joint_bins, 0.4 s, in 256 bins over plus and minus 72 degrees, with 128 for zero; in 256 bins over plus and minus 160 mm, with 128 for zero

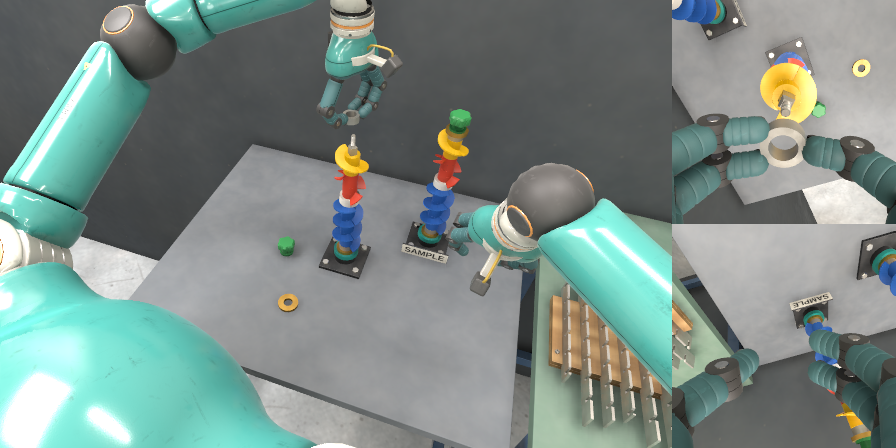R joints 131 97 -75 128 99 -74 -30, 486 -219 280, 46 20 -87, -10 98 17, 33, tips 0 -25 145, 12 25 147, -12 24 146. L joints 144 44 -80 65 112 -105 44, 565 56 348, 4 -2 -100, -98 18 -4, 19, tips 0 19 129, 12 -17 131, -12 -17 131. Torso joints 361. Base. Camera 16 -261 763, 59 36 -72, 55 -84 3

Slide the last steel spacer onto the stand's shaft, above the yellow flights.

128 128 128 128 128 128 128 66 128 128 128 128 128 128 128 128 128 127 126 127 130 126 129 131 9 128 128 128 128 128 128 128 128 128 128 128 128 128
